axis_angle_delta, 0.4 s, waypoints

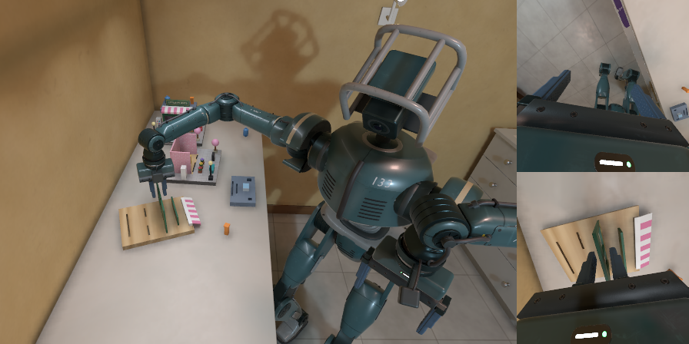R 372 -548 885, 1 0 -100, -91 41 0, 25. L 359 211 1110, 0 0 -100, 0 -100 0, 110. Base. Camera 777 227 1624, -61 -51 -60, -68 72 7

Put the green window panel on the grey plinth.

right gripper: 0.0
base: 0.0 0.0 0.0
